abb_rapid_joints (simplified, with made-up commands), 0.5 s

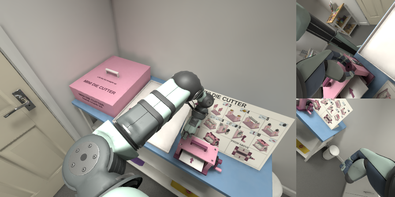R joints 148 23 -52 120 -48 -7 -61, 393 -413 243, -1 0 -100, 94 35 -1, 0, tips 18 37 68, 15 38 104, 5 37 62, -9 34 56. L joints 103 6 -12 62 -50 -72 -131, 469 242 123, 1 -1 -100, 96 29 1, 25, tips 13 -21 104, 20 -59 105, 5 -58 105, -8 -34 55. Torso joints 839. Base. Head 54 46. Camera 103 64 754, 40 57 -72, 81 -58 0
T_ROB_R: MoveAbsJ [147.8,23.1,-52.0,119.7,-48.1,-6.7,-60.8], v10, fine, tool0;
T_ROB_R: g_MoveTo 0.0;
T_ROB_R: Set_thumb [18.0,36.5,67.7];
T_ROB_R: Set_index [14.8,37.8,103.8];
T_ROB_R: Set_middle [5.1,36.8,62.4];
T_ROB_R: Set_ring [-8.8,33.9,55.6];
T_ROB_L: MoveAbsJ [103.3,6.3,-12.4,62.5,-50.5,-71.9,-131.4], v10, fine, tool0;
T_ROB_L: g_MoveTo 24.9;
T_ROB_L: Set_thumb [13.1,-20.9,103.8];
T_ROB_L: Set_index [19.9,-58.8,105.1];
T_ROB_L: Set_middle [5.2,-58.0,104.7];
T_ROB_L: Set_ring [-8.1,-33.8,54.6];
Set_torso [839.2];
Set_base [0.0,0.0,0.0];
Set_head [54.3,45.8];

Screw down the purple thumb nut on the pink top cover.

T_ROB_R: MoveAbsJ [147.7,23.2,-52.0,119.5,-48.1,-6.8,-60.8], v10, fine, tool0;
T_ROB_R: Set_thumb [18.6,36.7,67.2];
T_ROB_R: Set_index [14.2,39.1,104.1];
T_ROB_R: Set_middle [5.1,36.8,62.2];
T_ROB_R: Set_ring [-8.8,33.9,55.5];
T_ROB_L: MoveAbsJ [109.3,18.6,-6.1,75.8,-41.9,-54.2,-111.2], v150, fine, tool0;
T_ROB_L: g_MoveTo 35.0;
T_ROB_L: Set_thumb [12.1,-15.3,105.0];
T_ROB_L: Set_index [19.9,-63.8,106.1];
T_ROB_L: Set_middle [5.2,-62.6,105.4];
T_ROB_L: Set_ring [-8.2,-33.9,55.0];
Set_base [0.1,0.3,0.0];
Set_head [54.2,45.8];
